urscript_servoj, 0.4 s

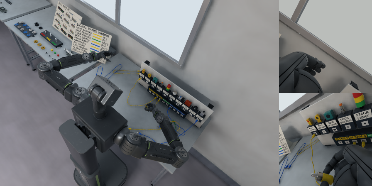R joints 59 56 -84 113 97 -17 53, 454 -41 215, -29 88 -38, 95 22 -22, 3, tips 11 27 90, 16 48 92, 5 38 52, -8 36 47, -18 35 42. L joints 79 101 -87 113 148 -7 21, 506 402 386, 55 -79 -26, -82 -57 0, 81, tips 13 10 103, 18 -89 104, 3 -90 105, -11 -90 102, -24 -88 86. Torso joints 797. Base. Camera -248 -400 1390, 52 32 -79, 66 -74 13
servoj([1.0375, 0.9821, -1.4655, 1.9758, 1.6957, -0.3035, 0.9214]) # right
rq_move(245) # right
set_thumb([0.011, 0.027, 0.090]) # right
set_index([0.016, 0.048, 0.092]) # right
set_middle([0.005, 0.038, 0.052]) # right
set_ring([-0.008, 0.036, 0.047]) # right
set_little([-0.018, 0.035, 0.042]) # right
servoj([1.3725, 1.7714, -1.5213, 1.9681, 2.5746, -0.1155, 0.3697]) # left
rq_move(0) # left
set_thumb([0.013, 0.010, 0.103]) # left
set_index([0.018, -0.089, 0.104]) # left
set_middle([0.003, -0.090, 0.105]) # left
set_ring([-0.011, -0.090, 0.102]) # left
set_little([-0.024, -0.088, 0.086]) # left
set_torso([0.797])
set_base([0.000, 0.000, 0.0000])

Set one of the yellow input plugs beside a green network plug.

servoj([0.9569, 1.0486, -1.3649, 1.9639, 1.8909, -0.3640, 0.6978]) # right
rq_move(255) # right
set_thumb([0.014, 0.034, 0.088]) # right
set_index([0.017, 0.042, 0.089]) # right
set_ring([-0.008, 0.036, 0.046]) # right
servoj([1.3758, 1.7716, -1.5245, 1.9672, 2.5763, -0.1163, 0.3676]) # left
set_base([0.000, 0.023, 0.0001])
